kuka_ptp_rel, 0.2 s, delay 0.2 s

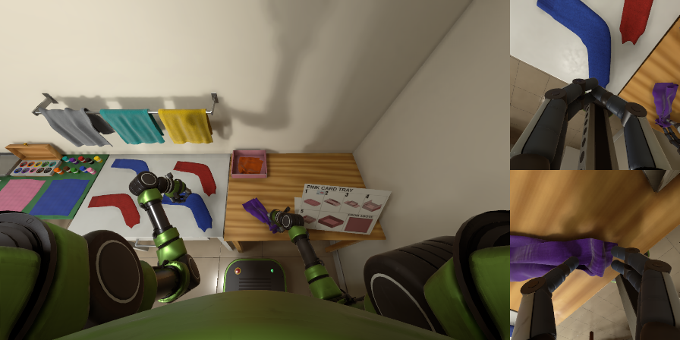R joints -13 -18 92 30 -42 131, 361 -115 45, 0 0 -100, -70 -71 0, 46, tips 0 -32 146, 12 31 147, -12 31 147. L joints 31 -1 110 42 -106 96, 435 349 243, 5 2 -100, 42 -91 0, 0, tips 0 4 144, 12 -4 146, -12 -4 146. Torso joints 808. Base. Head 0 57. Camera 102 1 1020, 54 0 -84, 0 -100 0

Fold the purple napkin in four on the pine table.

R: PTP_REL {A1 -0.09, A2 -0.33, A3 2.49, A4 -0.98, A5 -1.89, A6 1.46}
R: GRIP(52.3)
R: SET_thumb({thumb_x 0.0, thumb_y -1.0, thumb_z 0.0})
L: PTP_REL {A1 -0.03, A2 0.04, A3 -0.06, A4 -0.01, A5 0.02, A6 0.01}
